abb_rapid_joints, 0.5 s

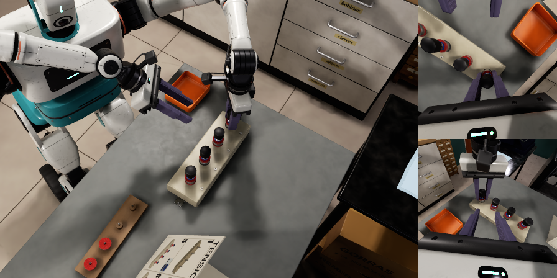R joints 157 2 -124 106 -56 20 42, 440 150 157, 49 55 -67, 75 -66 0, 46. L joints 129 40 -118 82 -61 93 97, 503 267 77, 0 0 -100, -88 47 0, 29. Torso joints 200. Base. Camera 957 -275 1135, -36 36 -86, 63 77 6
T_ROB_R: MoveAbsJ [157.0,2.4,-124.4,106.3,-56.0,20.3,41.8], vmax, fine, tool0;
T_ROB_R: g_MoveTo 45.8;
T_ROB_L: MoveAbsJ [128.6,40.1,-118.3,82.2,-61.3,92.7,97.3], vmax, fine, tool0;
T_ROB_L: g_MoveTo 29.3;
Set_torso [199.9];
Set_base [0.0,0.0,0.0];

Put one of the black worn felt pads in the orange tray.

T_ROB_R: MoveAbsJ [157.1,2.4,-124.5,106.4,-56.1,20.1,41.9], vmax, fine, tool0;
T_ROB_L: MoveAbsJ [131.8,38.4,-123.0,82.0,-58.6,90.9,136.5], vmax, fine, tool0;
T_ROB_L: g_MoveTo 0.1;
Set_base [-0.1,0.0,0.0];
